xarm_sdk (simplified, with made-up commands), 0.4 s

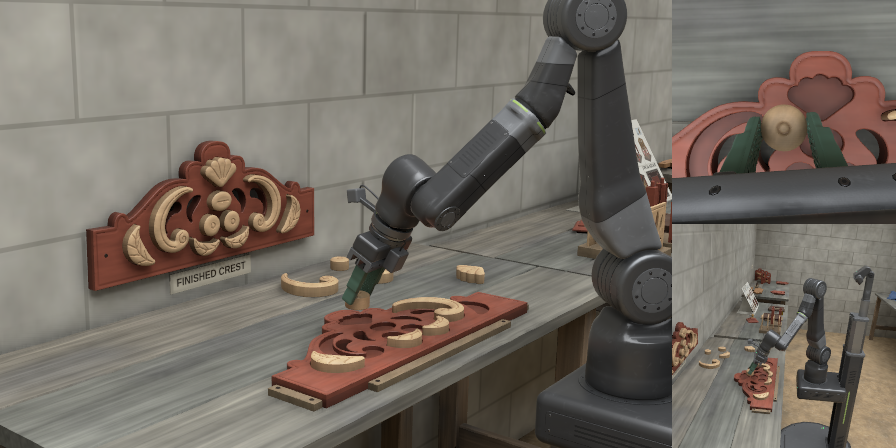R 455 231 89, 45 2 -89, 6 -100 0, 41. Base. Camera -462 1423 533, 62 -76 -21, -78 -63 1
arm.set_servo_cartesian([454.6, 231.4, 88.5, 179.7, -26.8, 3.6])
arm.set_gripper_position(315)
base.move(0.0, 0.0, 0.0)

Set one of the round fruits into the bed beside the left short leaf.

arm.set_servo_cartesian([388.0, 216.3, 76.5, 179.9, -26.5, -0.1])
arm.set_gripper_position(239)
